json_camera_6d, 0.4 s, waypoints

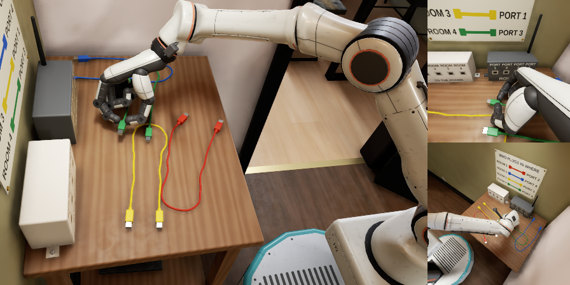R -223 -44 895, -14 93 33, -99 -16 3, 1, tips 25 49 155, 26 80 157, 9 63 89, -14 60 80, -31 60 72. Base. Camera 717, 16 -63 -76
{"arm": {"position": [-0.223, -0.044, 0.895], "rotation": [-0.084, 0.318, -0.944, -0.986, -0.160, 0.033], "gripper": 0.001, "thumb": [0.025, 0.049, 0.155], "index": [0.026, 0.080, 0.157], "middle": [0.009, 0.063, 0.089], "ring": [-0.014, 0.060, 0.080], "little": [-0.031, 0.060, 0.072]}, "base": [0.000, 0.000, 0.000]}

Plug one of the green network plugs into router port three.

{"arm": {"position": [-0.238, -0.069, 0.892], "rotation": [-0.371, 0.294, -0.881, -0.909, -0.310, 0.279], "gripper": 0.000, "thumb": [0.026, 0.065, 0.147], "index": [0.029, 0.063, 0.148], "middle": [0.009, 0.064, 0.089], "ring": [-0.014, 0.061, 0.079], "little": [-0.030, 0.059, 0.072]}, "base": [0.000, 0.000, 0.000]}
